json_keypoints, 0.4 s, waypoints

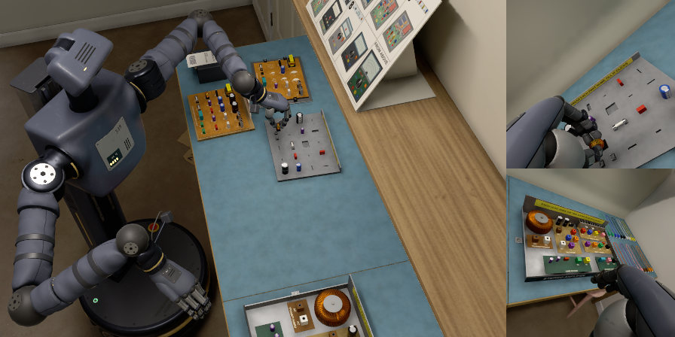R 544 -277 224, 0 0 -100, 100 0 0, 96, tips 15 -12 123, 21 106 124, 4 106 125, -13 107 122, -28 104 102. L 408 446 96, 0 0 -100, -78 -63 0, 5, tips 16 -36 124, 24 -57 125, 7 -56 125, -10 -41 58, -21 -40 53. Base. Camera 1069 -729 1486, -35 53 -77, 87 50 -6
{"right": {"points": [544.6, -277.1, 343.9, 486.4, -277.1, 224.0, 602.4, -277.0, 223.8], "thumb": [15.0, -12.0, 123.1], "index": [21.1, 105.6, 124.2], "middle": [4.0, 106.3, 125.3], "ring": [-12.5, 106.7, 121.6], "little": [-28.1, 104.4, 102.2]}, "left": {"points": [407.5, 445.8, 216.4, 398.0, 438.0, 96.3, 417.6, 453.8, 96.4], "thumb": [15.7, -36.3, 123.7], "index": [23.6, -56.7, 125.3], "middle": [7.3, -56.2, 125.2], "ring": [-9.7, -40.5, 58.3], "little": [-21.4, -40.4, 53.3]}, "base": [0.0, 0.0, 0.000]}

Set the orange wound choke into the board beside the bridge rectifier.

{"right": {"points": [544.0, -277.1, 344.2, 486.0, -277.1, 224.2, 602.0, -277.1, 224.2]}, "left": {"points": [352.1, 534.2, 257.7, 343.7, 528.2, 137.7, 359.3, 540.7, 137.6], "thumb": [17.3, -54.2, 117.1], "index": [21.8, -48.1, 122.1], "middle": [5.7, -46.9, 120.8], "ring": [-9.8, -41.2, 57.0], "little": [-21.5, -41.8, 51.3]}}
